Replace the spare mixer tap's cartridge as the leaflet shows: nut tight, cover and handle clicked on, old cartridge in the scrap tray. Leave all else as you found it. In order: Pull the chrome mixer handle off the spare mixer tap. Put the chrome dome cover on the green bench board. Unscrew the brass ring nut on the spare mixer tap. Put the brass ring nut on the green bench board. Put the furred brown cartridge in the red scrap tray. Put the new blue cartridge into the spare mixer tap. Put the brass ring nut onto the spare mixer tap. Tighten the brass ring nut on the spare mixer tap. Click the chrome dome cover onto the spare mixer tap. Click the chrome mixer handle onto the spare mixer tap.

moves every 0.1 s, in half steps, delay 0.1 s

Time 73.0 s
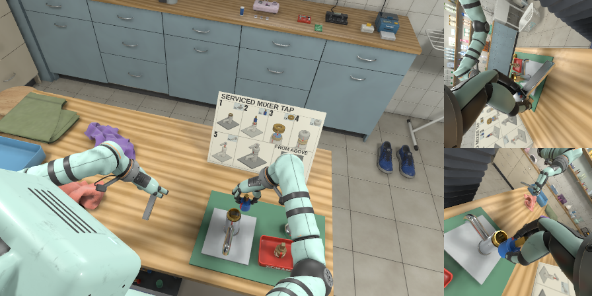C547 R528705382500600501400500505028t513519604i518560605m504559605e557674312 L460699383519591537411500546019t517479605i517447606m503448605e365670355

R475486489498426501500
R481494491498440501500
R486512491499464498500 Lt501459479i499529485m502511495
R487524492499486498500
R491516494500496500500
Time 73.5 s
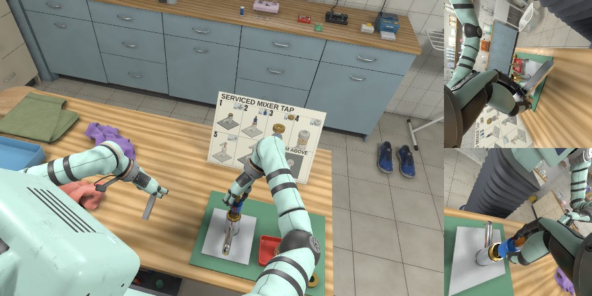C547 R521705379500600500416500446028t513519604i518560605m504559605e551667324 L459699383519591537411500546019t516479605i517447606m503448605e364670355

hold
hold
R500498497
Lt502462481i499527486
Lt501467485i499524489m499509495
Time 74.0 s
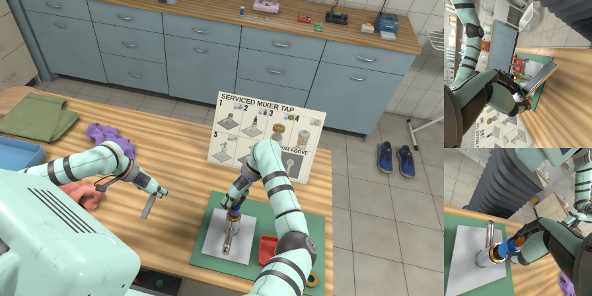C547 R520707379500600500417500444028t513519604i518560605m504559605e550668324 L460699383519591537411500546019t514479605i517447606m505447605e364670355

Lt501470488i499521491m499508496
Lt502473490i499519492
Lt503475491i498518493m500508497
Lt503476492i498516493
Lt504477493i497515494
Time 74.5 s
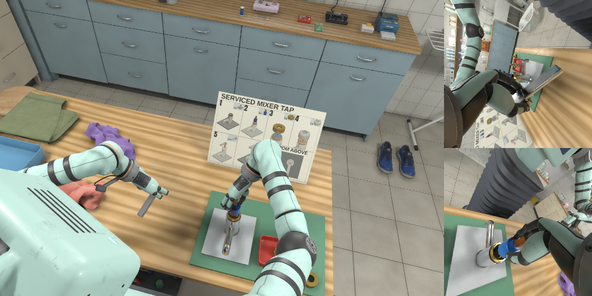C547 R520707379500600500417500444028t513519604i518560605m504559605e550668324 L460699383519591537411500546020t511479604i520448606m503446605e364670355

Lm500507497
Lt504478494m500507498
Li499514495m500506498
hold
Lt503478493
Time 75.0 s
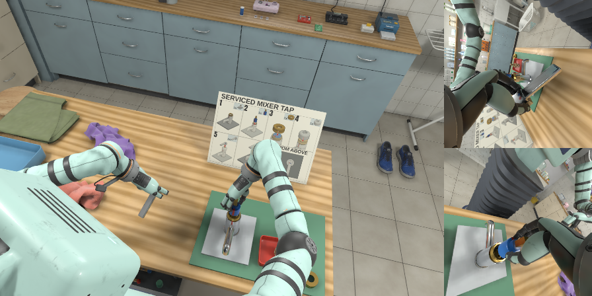C547 R520707379500600500417500444028t513519604i518560605m504559605e550668324 L460699383519591537411500546021t512480605i518447606m503446605e364670355

hold
L500498497
hold
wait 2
R500498497500498500500
R500504497500496500500
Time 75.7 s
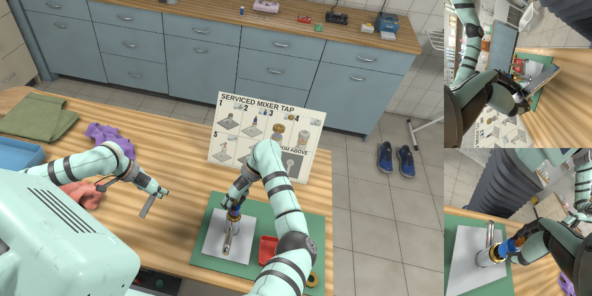C547 R520707379500600500417500444028t513519604i518560605m504559605e550668324 L460699383519591537411500546021t512480605i518447606m503446605e365670355

R499508498500496500500
R499508498500496500500
R500506497
R500506497502500499500
R499508496
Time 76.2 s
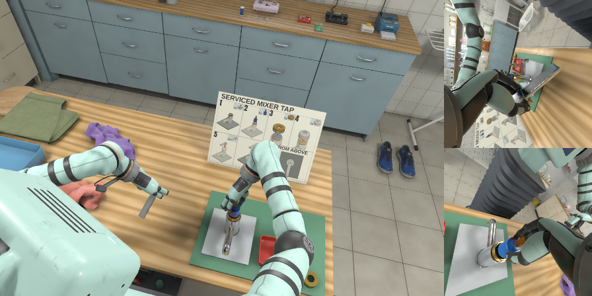C547 R520710379500600500419499442028t513519604i518560605m504559605e549669324 L460699383519591537411500546021t512480605i518447606m503446605e365670355

R500508497
R499508498
R499508498
R499506498 Lt504479494
R499506496
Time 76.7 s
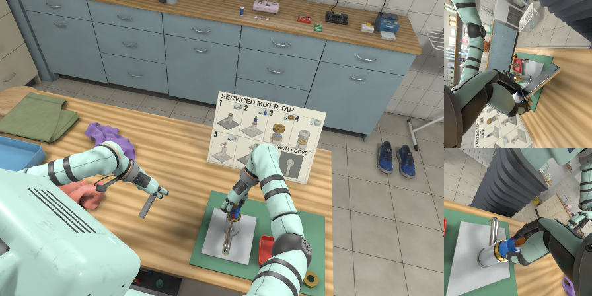C547 R521713379500600500419500442028t513519604i518560605m504559605e548670324 L460699383519591537411500546021t512480605i518447606m503446605e365670355

R499508496
R500508497
R500508497
R499508498
R499508498
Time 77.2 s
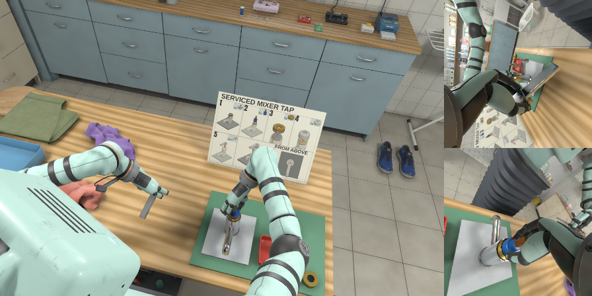C547 R521716379500600500419500442028t513519604i518560605m504559605e546672323 L460699383519591537411500546021t513480605i518447606m503446605e365670355

R500506497
hold
R500502497
Rt503520494i499486496
L502496499
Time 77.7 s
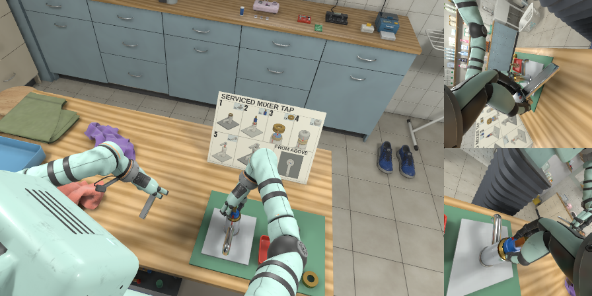C547 R520717379500600500419500442028t513519604i518560605m503559604e546672324 L459699383520591537411500546021t513480605i518447606m503446605e365670355

Rt502515497i500490498m500496500
Rt500504500i500497500m500499500
R500500497t499500500i500501500m500501500
Rt499499500i500501500m500502500
R500498497t500499499i500502499m500503500
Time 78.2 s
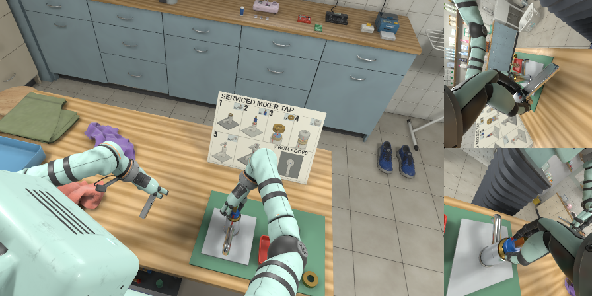C547 R520717379500600500419500442030t513517605i518560605m503559604e546672324 L460699383519591537411500546021t513480605i518447606m503446605e365670355

Rt500498500i500503500m500503501
Rt500494500i500507500m500508501
Rt500492500i500507500m500512501
Rt500494500i500505500m500512501
R499494498m500504500 Lt501479493
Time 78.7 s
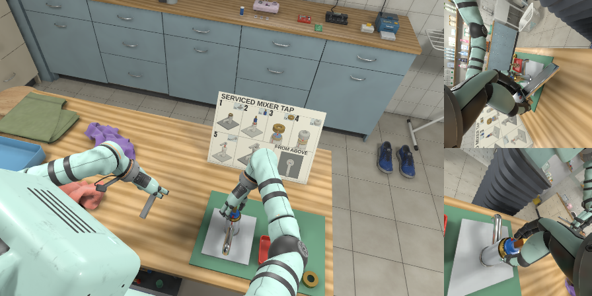C547 R520717379500600500419500442042t513512605i518567605m503566605e546672323 L460699383519591537411500546021t513480605i518447606m503446605e365670355

R499476498
R500452497m500498500
R491438491
R478438484e517484500
R472464478
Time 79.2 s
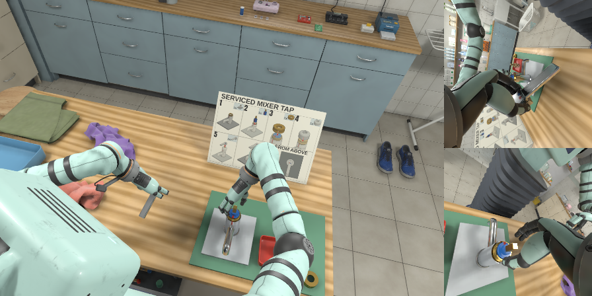C547 R520709379500600501419501442048t513509605i518569605m503570605e550669324 L460699383519591537411500546021t512480604i518447606m503446605e365670355

R472494478
R479502485
hold
hold
R500498497
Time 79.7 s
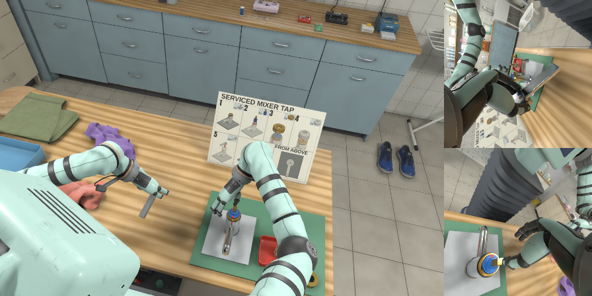C547 R514705375500600500419500442048t513508605i518569605m503570605e551670322 L460699383519591537411500546021t512480604i518447606m503446605e365670355

R500498497
R500502497
R500504497
R500506497
R499506498
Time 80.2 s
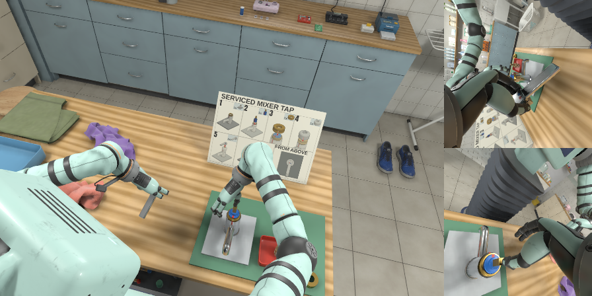C547 R514706375500600500419500442048t513508605i518569605m503570605e551670322 L460699383519591537411500546021t512480604i518447606m503446605e365670355

R499506498
R500496497
R500496497t499501500 Lt503479494
hold
hold
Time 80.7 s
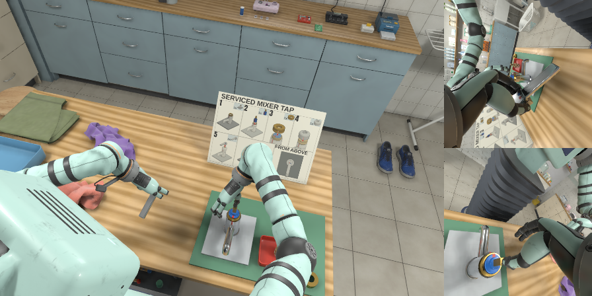C547 R514707375500600500419500442048t513509604i518569605m503570605e550671322 L460699383519591537411500546021t513480605i518447606m503446605e365670355

hold
hold
R509472491500502500500t500498500i500503500m500503500
R524454485500504500500t500496500i500505500m500505500
R554482469500512500500
R581522451500518503500
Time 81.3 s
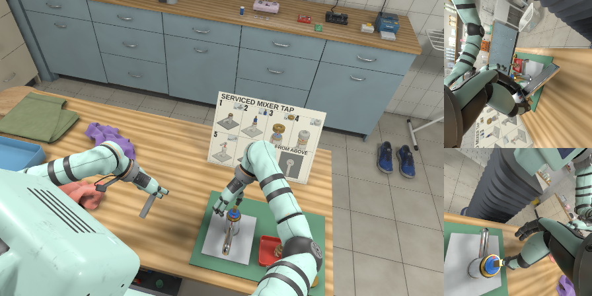C547 R516702374500600500418501443052t512508604i518571605m503572605e554668321 L460699383520591537411500546021t513480605i518447606m503446605e365670355

R593540445500520503500
R595544446500520500500e536530427
R593546448499520498500e527528428
R590548447497522500500e524522431
R590548447499520498500e520518436
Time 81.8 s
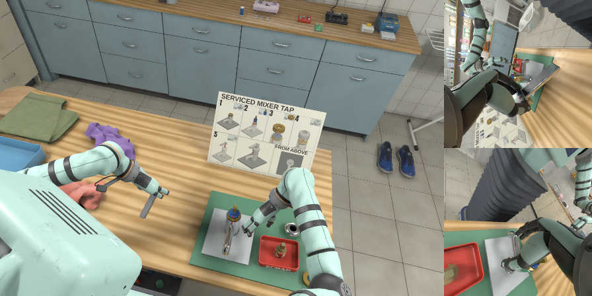C547 R541712360499600501409500460056t512505604i518574605m503574605e566675300 L460699383519591537411500546021t513480605i518447606m503446605e365670355

R590546447499520498500e516516439
R592546446500520500500
R593546448502520499500
R587544450500520497500
R579540453499518498500
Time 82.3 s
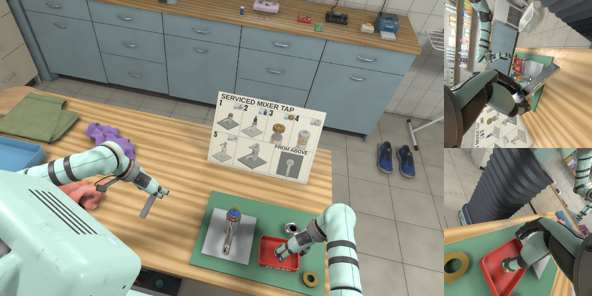C547 R567726345499600501402499479056t512505604i518574605m503574605e571679283 L460699383519591537411500546021t513480605i518447606m503446605e365670355

R564530462499514498500
R543520474500510497500
R521510488
hold
hold
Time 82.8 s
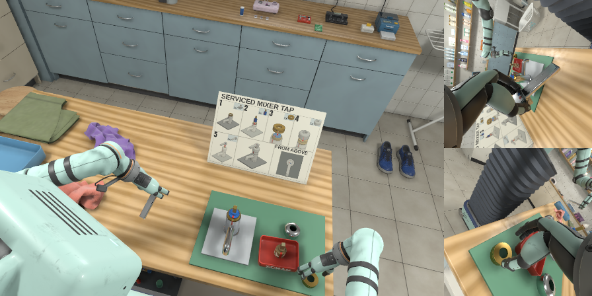C547 R582735336499600501400499490056t512505604i518574605m503574605e571679279 L460699383519591537411500546021t513480605i518447606m503446605e365670355

hold
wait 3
R497496500
hold
hold
R497522502
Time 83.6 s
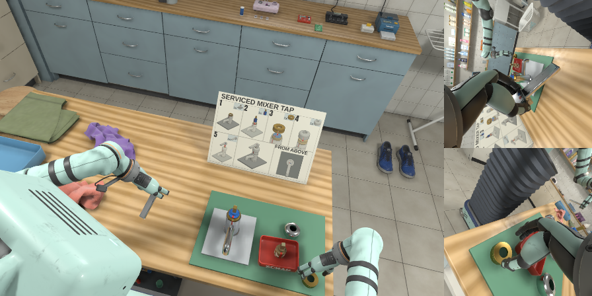C547 R582734336500600500400500490056t512505604i518574605m503574605e571679279 L460699383519591537411500546021t513480605i518447606m503446605e365670355

R498546504499502498500t500503500i500497500m500497500
R500548503t500506500i500494500m500492500
R498536501500500500500m500490500
R499518498t500505500i500495500m500495500
R498504497t500499500i500495500m500496500
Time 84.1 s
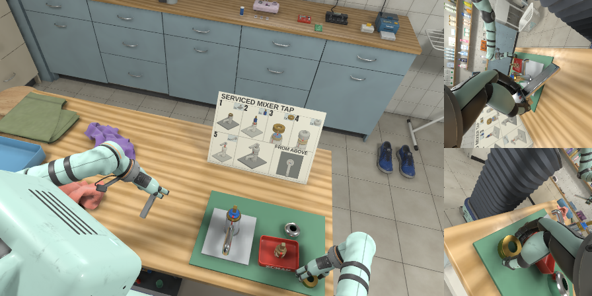C547 R582745337499600500400499491047t512509604i518569605m503568605e567683284 L460699383519591537411500546021t513480605i518447606m503446605e365670355

Rt500503500i500498500m500499500
Rt501511499i500494500m500497500
Rt502520497i499490499m500495499
Rt502522496i499488498m500494498
R497492500t501522496i499486498m500491498
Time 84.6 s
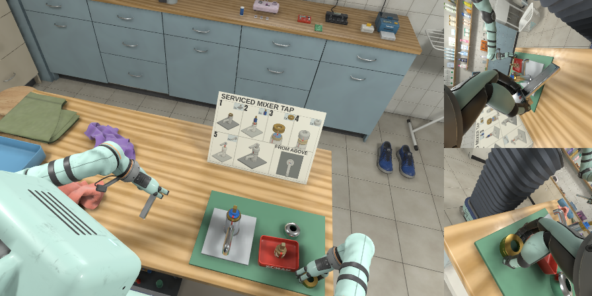C547 R582746337500600500400500491043t513511604i518567605m503566605e567683285 L460699383519591537411500546021t513480605i518447606m503446605e365670355

R497468500e503498493
R492444503
R470432517500490500500
R448428530500482500500
R430436543500476500500
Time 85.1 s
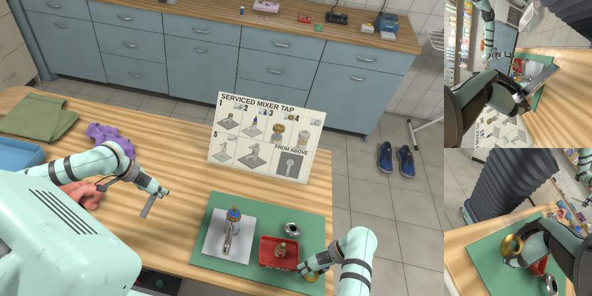C547 R579736339500600500401500488042t513511604i518566605m503565605e569681282 L460699383519591537411500546021t513480605i518447606m503446605e365670355

R420444550498472501500
R417448552498472501500
R417448552501472502500
R417448553501472502500
R417448553500472503500
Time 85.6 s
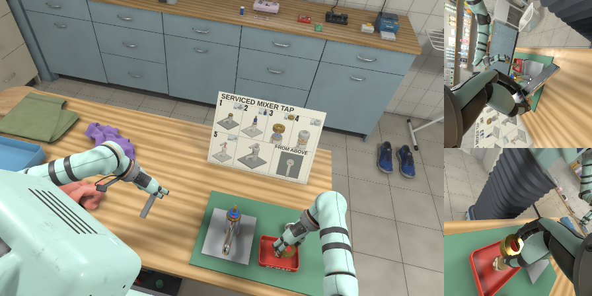C547 R559721353501600500407501464042t513511604i518566605m503565605e569676293 L460699383519591537411500546021t513480605i518447606m503446605e365670355

R417448553498472501500
R417448553500472500500
R417448553501472502500
R419448551501472502500e461448580
R419452549500472500500e452446577
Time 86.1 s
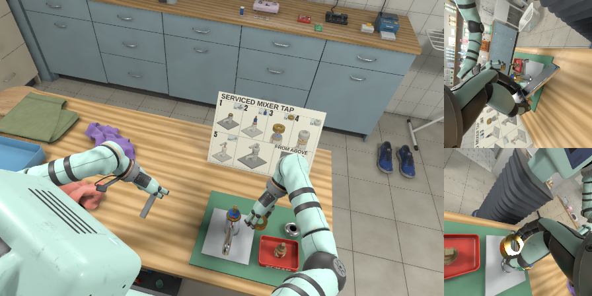C547 R536708368500600499420500440042t513511604i518566605m503565605e562667314 L460699383519591537411500546021t513480605i518447606m503446605e365670355

R426462544500474500500
R448492530501482502500
R472520515
R491518504
hold
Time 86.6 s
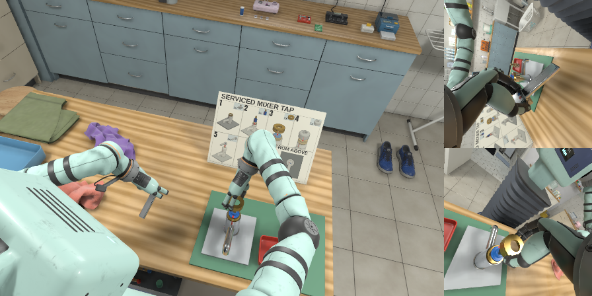C547 R520703379500600499433499426042t513511604i518566605m503565605e550659329 L459699383520591537411500546021t513480605i518447606m503446605e365670355

hold
hold
hold
hold
hold
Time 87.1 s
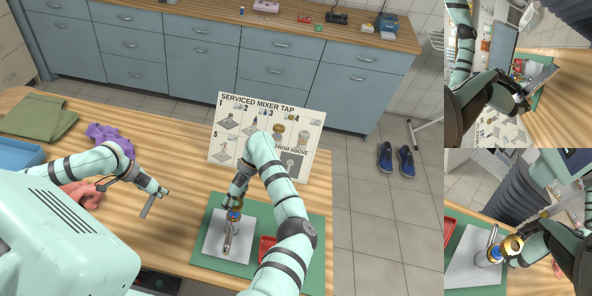C547 R520704379500600499433499426042t513511604i518566605m503565605e549660329 L460699383519591537411500546021t513480605i518447606m503446605e365670355

hold
R502498496t500522496
hold
hold
hold
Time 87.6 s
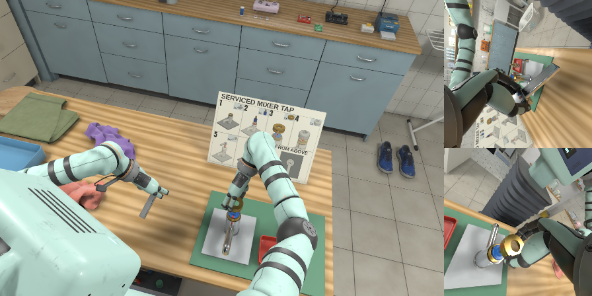C547 R520705379500600499433499426042t512511604i518566605m503565605e549660329 L460699383519591537411500546021t513480605i518447606m503446605e365670355

R498506497500494500500
R499518496502488499500
R499528496502480499500e483502510
R500534497500474500500e475500513
R499530498500474500500e471504514
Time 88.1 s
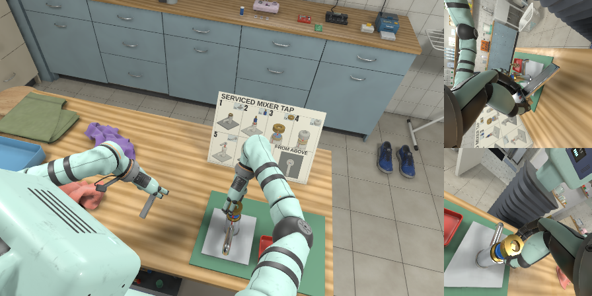C547 R520710379500600499442500418042t511511604i518566605m503565605e547661329 L460699383519591537411500546021t513480605i518447606m503446605e365670355

R499522498502480499500e478504511
R500518497502484499500e483502507
R500516497500488500500e484500505
hold
R498500497
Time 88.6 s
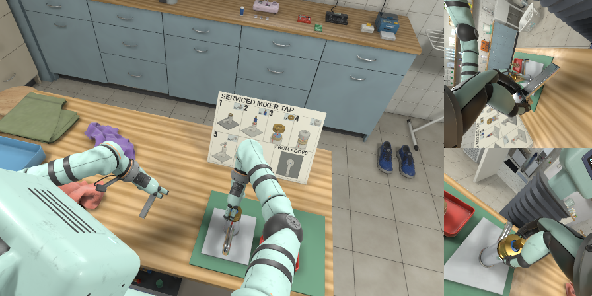C547 R520717379500600499456499410042t512511604i518566605m503565605e542662332 L460699383519591537411500546021t513480605i518447606m503446605e365670355

hold
hold
R498498497502544499500
R498498497502590499500
R499498498501606502500
R498500497501608502500
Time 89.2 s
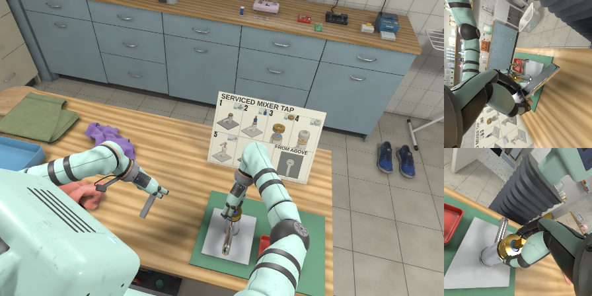C547 R520717379501600500429501429042t512511604i518566605m503565605e548664327 L460699383520591537411500546021t513480605i518447606m503446605e365670355

R498498497501608502500
R499498498501608502500
R497500500501608502500t503522496m501493499
R497500500501608502500
R499498498501608502500e526524434
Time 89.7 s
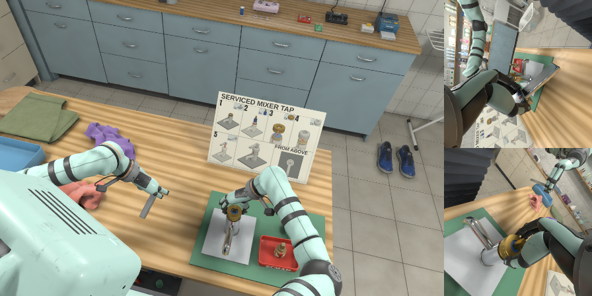C547 R520717379501600499403501523042t511511604i518566605m503564605e563673307 L460699383519591537411500546021t513480605i518447606m503446605e365670355

R499500498501608502500
R497500500501608502500e498530460
R496498498503608500500t504523496m501492498
R496498498503608500500
R497500500503608500500
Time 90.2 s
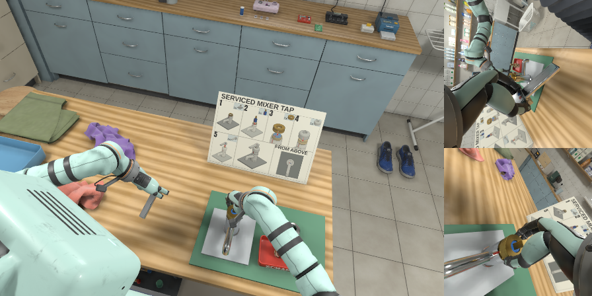C547 R520717379500600499468501595042t510511604i518566605m503565606e565680295 L460699383519591537411500546021t513480605i518447606m503446605e365670355

R497498500502610499500
R497498500500608500500t506522496e391568527
R497498500502608499500
R497498500502610499500
R498498501500610497500
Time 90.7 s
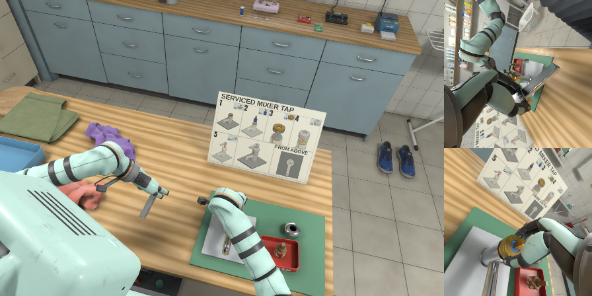C547 R521717379499600500564501577042t511511604i518566605m503565605e541696299 L460699383519591537411500546021t513480605i518447606m503446605e365670355

R497498500499600498500t504517498i499491499m501495499e359502540
R496498498500564497500t501506500i500497500m500498500
R497498500500524497500t500499500i500501500m500501500
Rt500498500
R499498498500496500500t501497500i500501500m500501500e514500502
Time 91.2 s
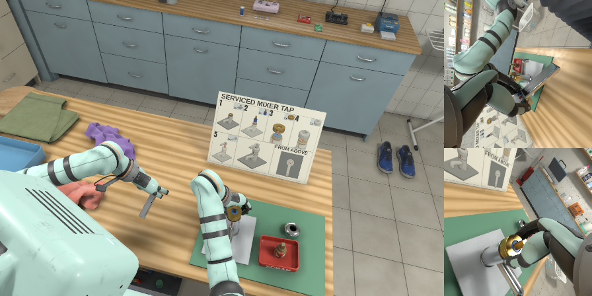C547 R521717380500600500598500518044t511510605i518567606m503567606e513699307 L460699383519591537411500546021t513480605i518447606m503446605e365670355

R499496498502458499500t500497500i500502500m500501500e573502489
R500496500502416499500t500494500i500505500m500506500
R499498496500396500500t501496500i500506500m501507499e665468472
R501498494498392501500m501505499
R501498494498392504500
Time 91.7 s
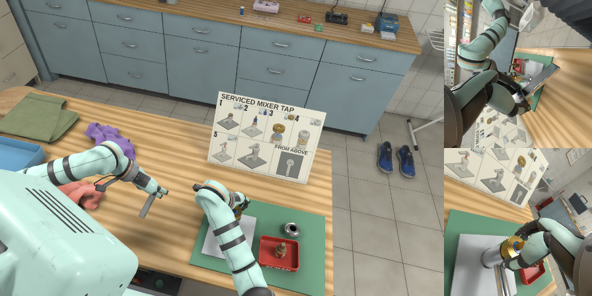C547 R520717380501600501576499564055t511505605i518572606m503572606e537697302 L459699383520591537411500546021t513480605i518447606m503446605e365670355

R502496496498392504500
R500494497500390503500
R498494497501392504500
R500494497501392504500
R502494499500392503500
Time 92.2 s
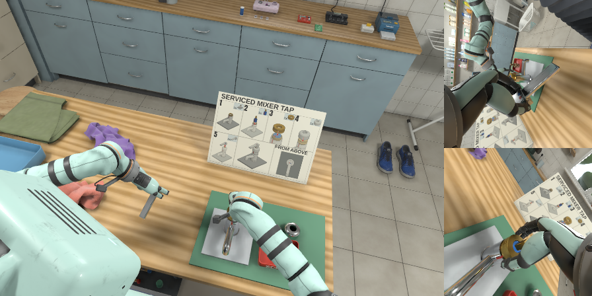C547 R520718379501600499484501599058t512504605i518574606m504574605e565679296 L460699383519591537411500546021t513480605i518447606m503446605e365670355

R503492500500394503500e511462529
R503492500501394504500e489482543
R500494500501392504500e474488556
R497494500501392502500
R497494500500392500500
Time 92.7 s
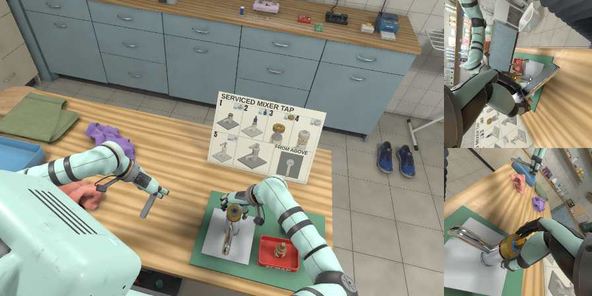C547 R520717379501600500408501538058t512504605i518574606m504574605e567670304 L460699383519591537411500546021t513480605i518447606m503446605e365670355

R499494498498392501500
R499494498498392501500
R497494500500392500500t500502500i500499500m500497500
R499494498502390499500t500508500i500493500m500492500
R499494498500398497500t500511500i500490500m500490500
